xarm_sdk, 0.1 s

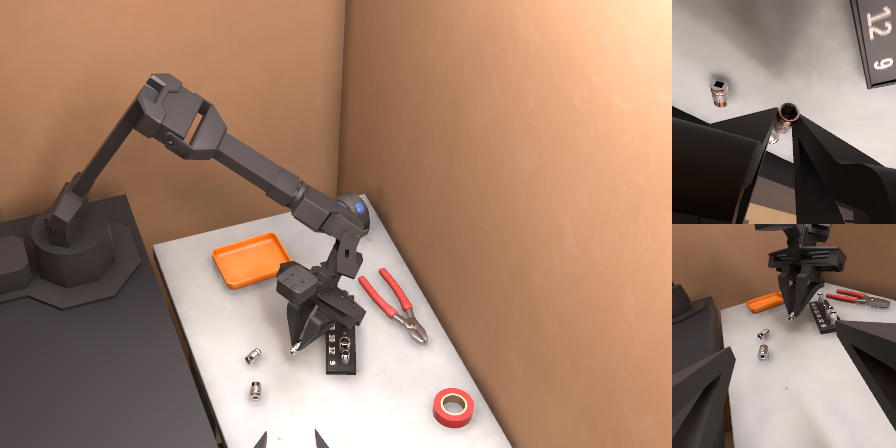R 261 -40 916, 34 94 -10, 94 -33 7, 66. L 348 169 852, -48 -22 -85, 47 -88 -4, 11. Camera -40 -870 2215, 28 65 -70, 93 -36 3
right.set_servo_cartesian([260.9, -40.3, 916.2, 147.5, -83.0, 102.7])
right.set_gripper_position(850)
left.set_servo_cartesian([347.9, 169.2, 851.6, -177.4, 31.4, 29.4])
left.set_gripper_position(144)

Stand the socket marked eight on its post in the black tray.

right.set_servo_cartesian([260.9, -40.3, 916.2, 147.4, -83.0, 102.8])
left.set_servo_cartesian([358.7, 179.5, 858.7, -175.6, 15.5, 27.8])
left.set_gripper_position(15)
